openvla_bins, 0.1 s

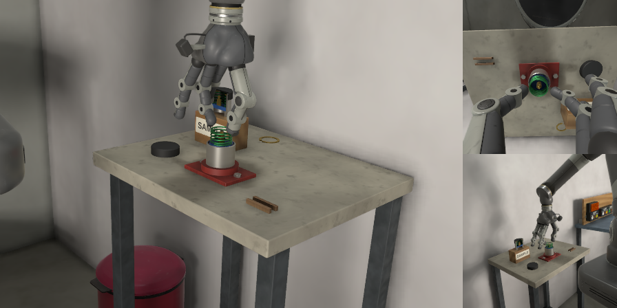R -18 -66 1042, -5 94 33, -62 -28 73, 43, tips 0 -35 176, 30 95 177, 0 31 178, -30 95 176. Base. Camera 1187, 4 -94 -33

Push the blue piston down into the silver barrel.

124 126 133 128 128 128 74 128 128 128 128 135 124 128 129 128 128 135 124 128 128 128
